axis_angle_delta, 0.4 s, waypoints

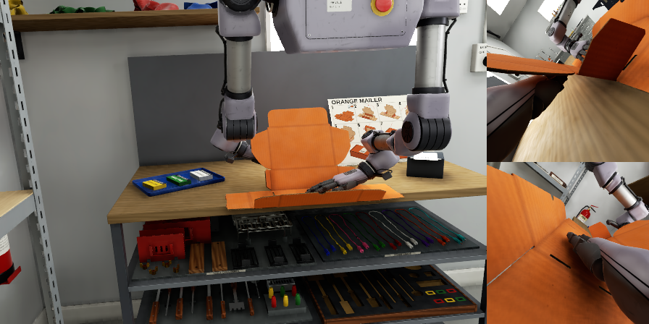R 284 -94 758, -2 29 -96, 5 96 29, 30, tips 56 104 74, 30 143 96, 5 155 99, -20 146 96, -44 121 87. L 477 97 823, 18 -36 -92, 20 92 -32, 29, tips 55 -104 74, 30 -143 97, 5 -154 102, -20 -144 97, -44 -122 85. Base. Camera -894 311 1214, 97 -8 -23, -10 -99 -4

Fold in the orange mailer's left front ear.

right position: -0.5 -0.4 -1.3; rotation: -0.94 0.35 -0.02 5.0; gripper: 1.5; thumb: -0.1 0.0 0.0; index: -0.1 -0.4 0.5; middle: 0.0 -1.9 1.9; ring: 0.2 -1.6 1.5; little: 0.0 0.0 -0.1
left position: -4.6 -1.5 1.8; rotation: 0.96 -0.10 0.25 3.8; gripper: 2.9; thumb: -0.1 0.0 0.0; index: 0.0 0.0 0.0; middle: 0.0 0.1 0.0; ring: 0.0 0.0 0.0; little: 0.0 0.0 0.0
base: 0.0 0.0 0.0
